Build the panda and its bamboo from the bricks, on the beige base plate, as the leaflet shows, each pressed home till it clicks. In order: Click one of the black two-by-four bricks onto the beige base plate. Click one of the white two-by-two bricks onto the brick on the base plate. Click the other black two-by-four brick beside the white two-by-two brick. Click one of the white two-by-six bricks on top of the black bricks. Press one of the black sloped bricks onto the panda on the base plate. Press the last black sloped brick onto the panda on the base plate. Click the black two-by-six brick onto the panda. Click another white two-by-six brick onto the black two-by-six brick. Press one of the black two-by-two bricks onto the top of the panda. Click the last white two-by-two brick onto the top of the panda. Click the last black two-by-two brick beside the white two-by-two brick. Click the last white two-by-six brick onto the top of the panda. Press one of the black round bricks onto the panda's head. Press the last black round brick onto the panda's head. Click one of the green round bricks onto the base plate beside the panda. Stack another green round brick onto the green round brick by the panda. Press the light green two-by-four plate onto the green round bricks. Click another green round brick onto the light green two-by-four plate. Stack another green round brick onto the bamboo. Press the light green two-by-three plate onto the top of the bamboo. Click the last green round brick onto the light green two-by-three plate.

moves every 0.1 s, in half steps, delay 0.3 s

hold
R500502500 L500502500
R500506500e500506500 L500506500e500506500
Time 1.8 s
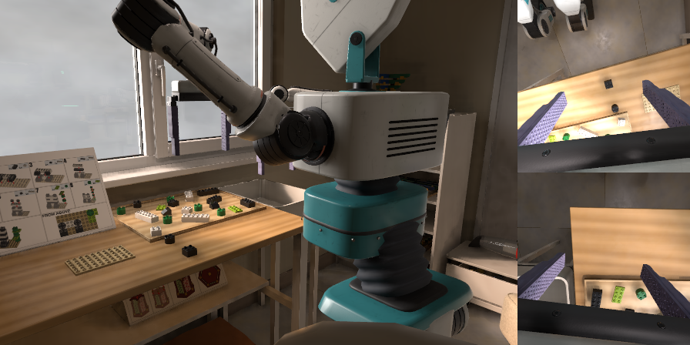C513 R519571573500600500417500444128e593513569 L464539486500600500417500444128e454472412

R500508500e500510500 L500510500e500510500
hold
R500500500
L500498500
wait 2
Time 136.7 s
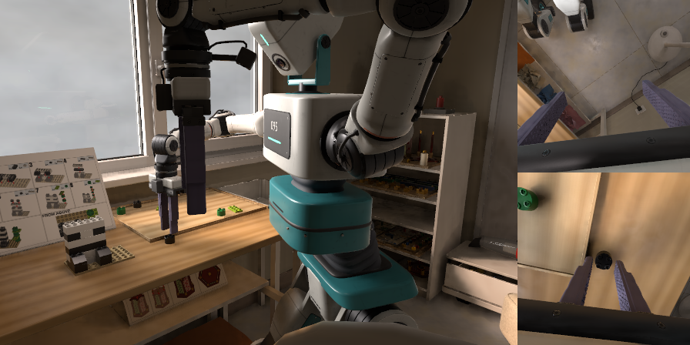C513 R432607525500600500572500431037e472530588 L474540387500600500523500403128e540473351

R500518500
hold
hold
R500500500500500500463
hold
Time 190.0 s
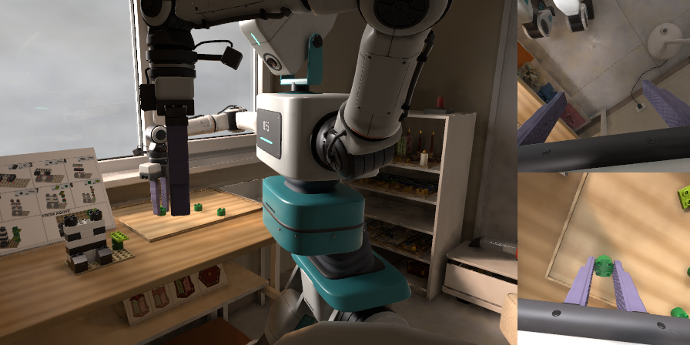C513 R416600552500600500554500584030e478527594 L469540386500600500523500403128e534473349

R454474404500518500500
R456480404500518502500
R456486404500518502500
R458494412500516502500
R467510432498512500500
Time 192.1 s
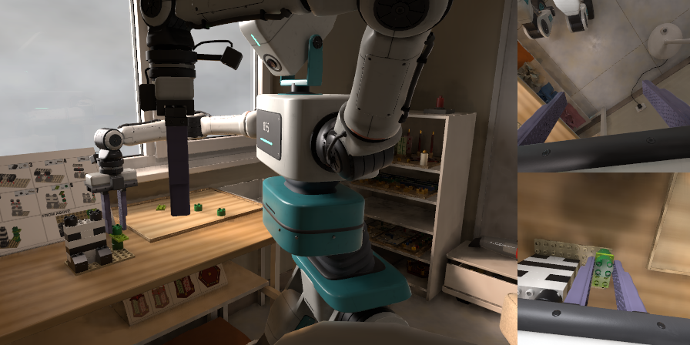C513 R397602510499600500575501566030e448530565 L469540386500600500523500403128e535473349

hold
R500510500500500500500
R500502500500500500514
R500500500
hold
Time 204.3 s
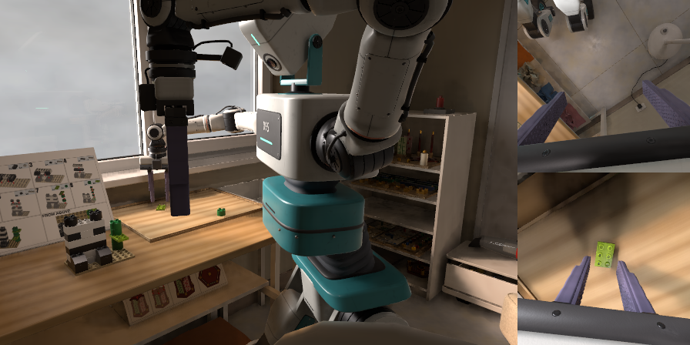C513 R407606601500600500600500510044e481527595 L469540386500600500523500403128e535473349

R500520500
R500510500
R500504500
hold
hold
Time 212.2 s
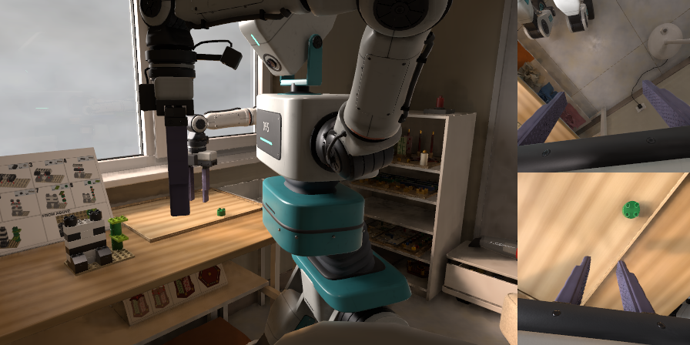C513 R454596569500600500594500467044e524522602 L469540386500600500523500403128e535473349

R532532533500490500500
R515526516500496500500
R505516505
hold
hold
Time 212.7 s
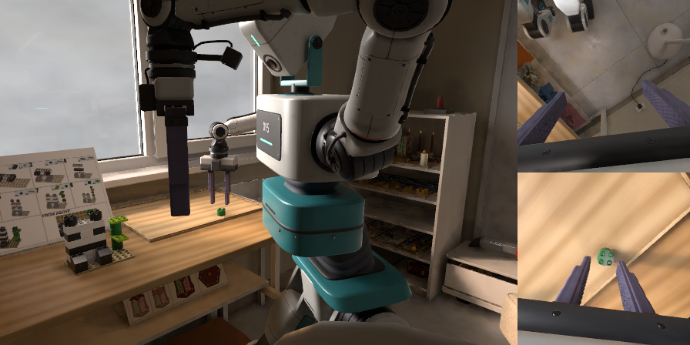C513 R467605583500600499598500480044e539520599 L469540386500600500523500403128e535473349

hold
R498512498
R500524498
R500530500
R498528500
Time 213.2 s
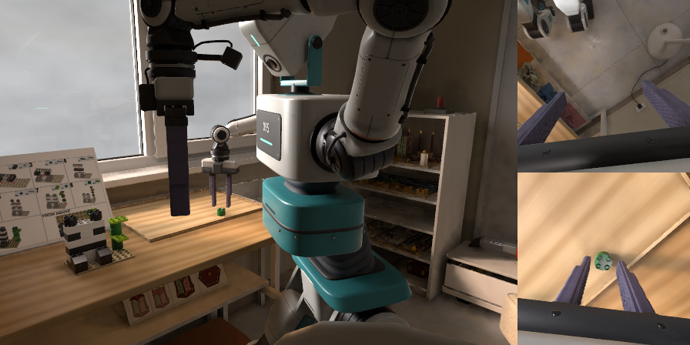C513 R467607583500600500598500480044e538520599 L469540386500600500523500403128e535473349

R500518500
hold
hold
R500500500500500500460
R500500500500500500460
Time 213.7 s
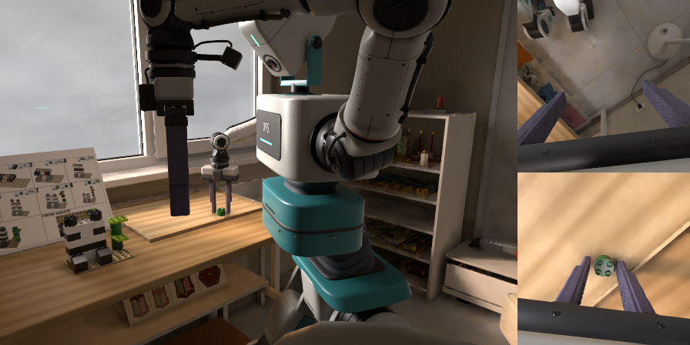C513 R467612584500600500598500480044e536520600 L469540386500600500523500403128e535473349

R500500500500500500460
hold
R500500498500500500460
R500500500500500500490
R500500500500500500490
R500500500500500500490
hold
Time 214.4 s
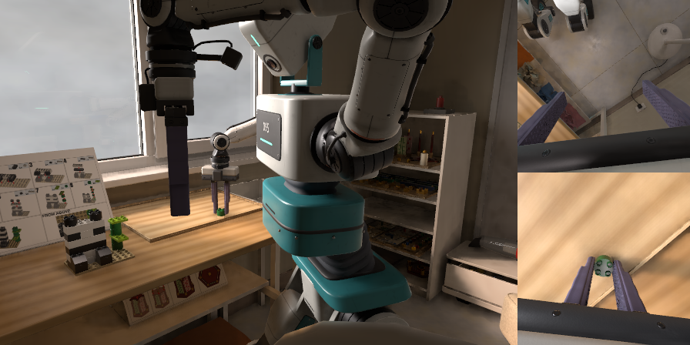C513 R467612583500600500598500480030e536520600 L469540386500600500523500403128e535473349

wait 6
R498482498e508508499
R495464493500502500500
R478456477500506500500
R459456458500512500500
R442458440500514500500
R434462431500516500500
R430464428500518500500
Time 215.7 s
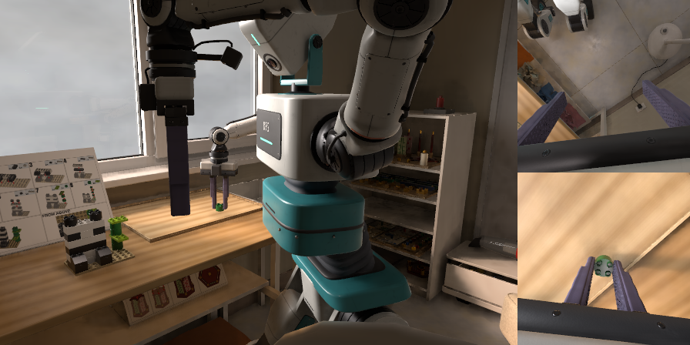C513 R464605580500600500597500477030e533521601 L469540386500600500523500403128e535473349

R428466426500518500500
R428470426500518500500
R430472426498518500500
R430472426498518500500
R430472426500518500500
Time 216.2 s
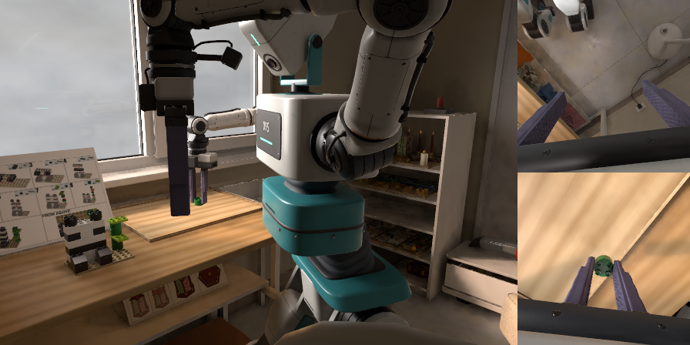C513 R446595561500600501592500462030e505523602 L469540386500600500523500403128e535473349

R427474424500518500500
R427476424500518502500e403492452 Le500500500
R430476426500518502500
R428476426500518502500
R427480424498518502500
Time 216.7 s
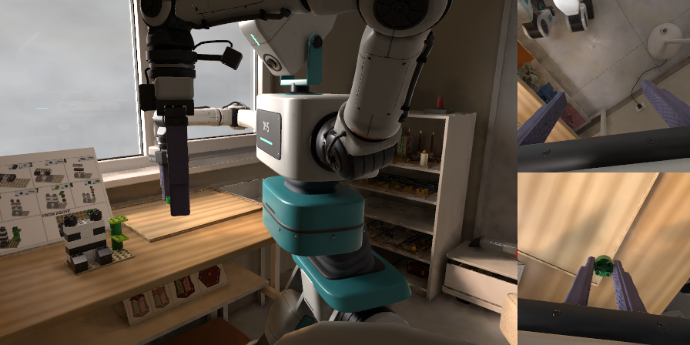C513 R426587541501600500584499446030e476524592 L469540386500600500523500403128e535473349

R427482424498516502500
R430486426500516502500
R433494432500518502500
R447508448500514502500
R466522467498508502500
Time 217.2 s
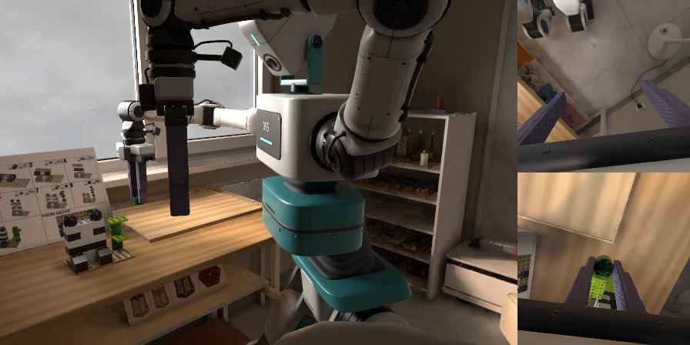C513 R406582520501600500574499433030e454522574 L469540386500600500523500403128e535473350

R484530486e492506487
R495530497e500504500
R500518500
R500506502500500500500
hold
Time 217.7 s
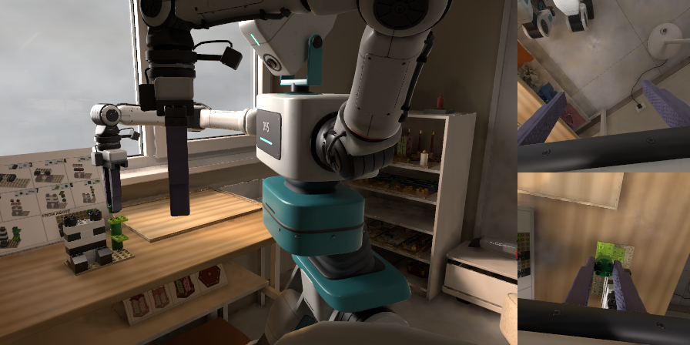C513 R396586510500600500568500427030e448523565 L469540386500600500523500403128e535473349

hold
R502504500
R502508502
R500512502
R500514500
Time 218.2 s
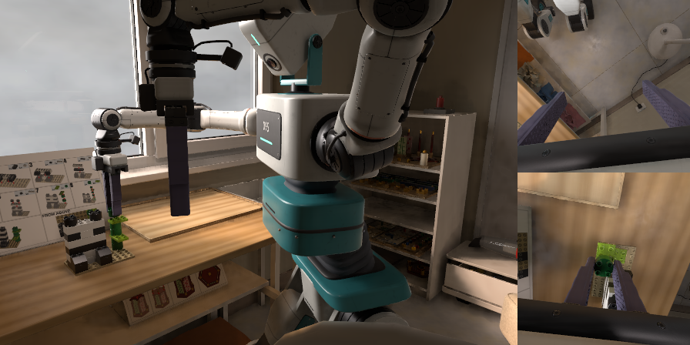C513 R396587510500600500568500427030e448523565 L469540386500600500523500403128e535473349

R500520500
R500522500
R500522500
hold
hold
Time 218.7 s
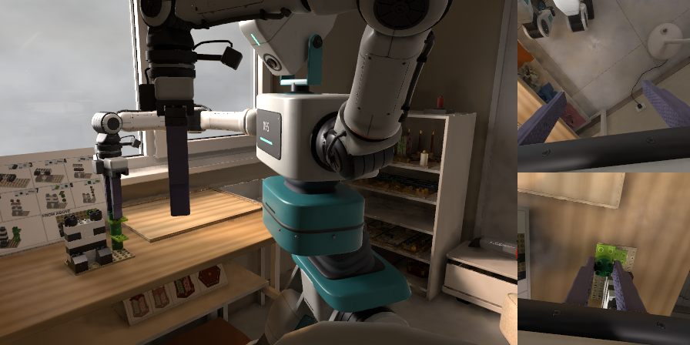C513 R397590510500600500568500427030e448525565 L469540386500600500523500403128e535473349

R500510502
R500502502500500500514
R500500500
hold
hold
hold
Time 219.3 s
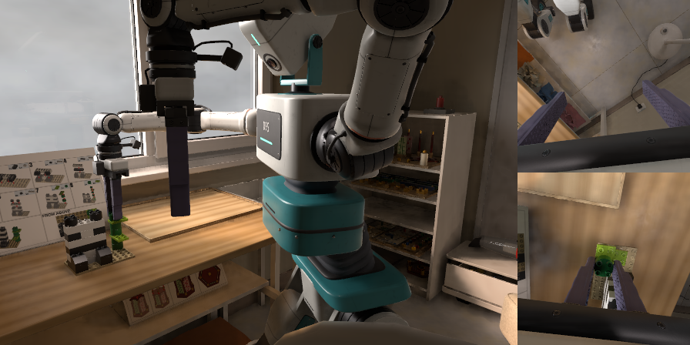C513 R397591510500600500568500427031e448525565 L469540386500600500523500403128e535473349

hold
R500478500
R504456501
R525440504
R552434506
R572432509
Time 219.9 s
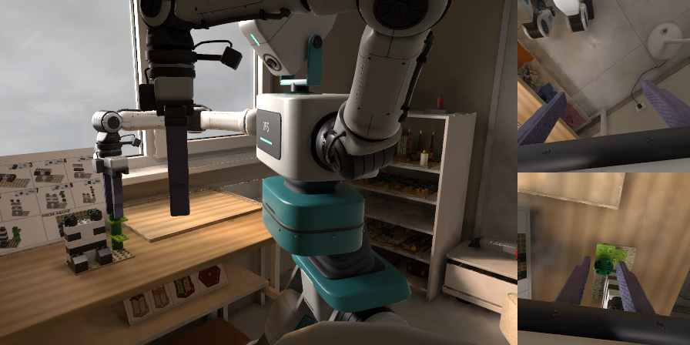C513 R397586510499600500568500427044e448523565 L469540386500600500523500403128e535473349

R585434511500500498540e530470538
R591438512502500498540
R595444511502500498540
R589456512499500496540
R577470510499500496540
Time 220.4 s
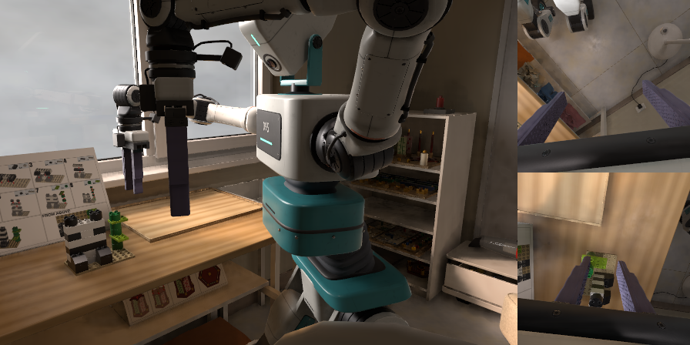C513 R416568513499600500568501427045e455516575 L469540386500600500523500403128e535473350

R554490508500500498540
R533504503500500498529
R514508502
R504504499
hold
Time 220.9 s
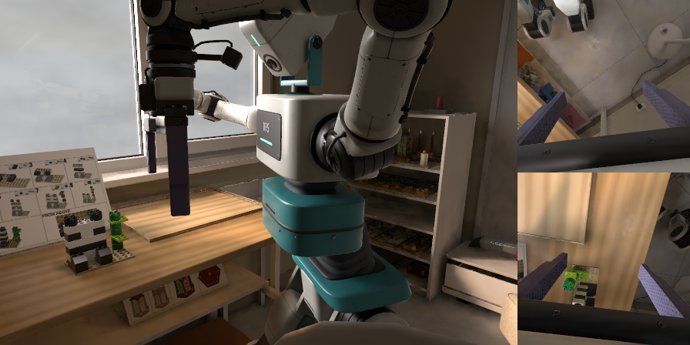C513 R433562515499600500568501426128e462515582 L469540386500600500523500403128e535473350

hold
hold
hold
hold
hold
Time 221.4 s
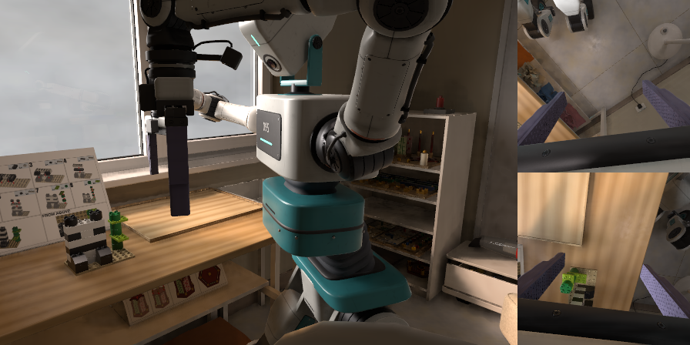C513 R434562515500600500568500426128e462515582 L469540386500600500523500403128e535473350

hold
hold
hold
hold
hold
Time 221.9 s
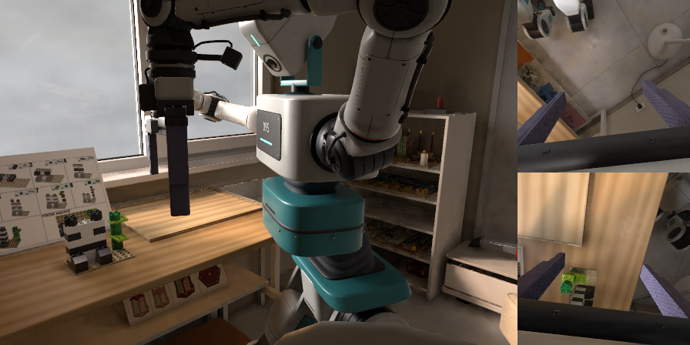C513 R434562515500600500568500426128e462515582 L469540386500600500523500403128e535473350

done
